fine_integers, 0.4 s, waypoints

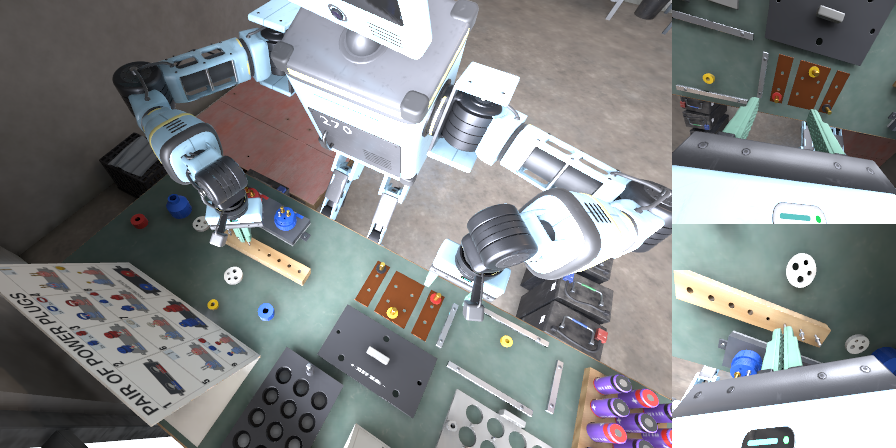R 458 -97 82, 0 0 -100, 60 -80 0, 3. L 377 360 174, -1 -1 -100, 1 -100 1, 68. Base. Camera 686 270 754, -47 -25 -85, -51 86 3
45781,-9663,8193,-29799,-9900,-11,312,37740,36015,17446,31299,94,-81,6787,0,0,0

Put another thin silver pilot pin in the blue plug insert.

40675,-7393,13969,-29790,-9908,18,12,37724,36024,17400,31298,93,-87,6787,-20,4,0
